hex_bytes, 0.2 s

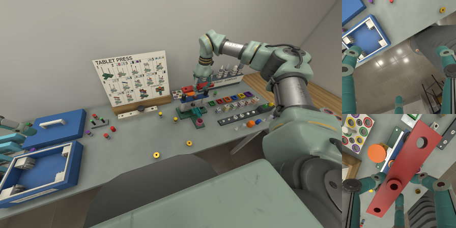R 165 429 548, 0 100 0, 33 0 -94, 47, tips 0 -36 147, 26 15 146, -24 15 146. L -408 231 108, 0 100 0, 95 0 31, 142, tips 0 82 147, 71 -41 147, -71 -41 147. Base. Camera 682, 0 78 63, 100 0 0

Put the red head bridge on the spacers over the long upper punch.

80078F8707FD7FF80EC758008008008008008008008008008067FF802800800800000800800800800800800800800800800800800
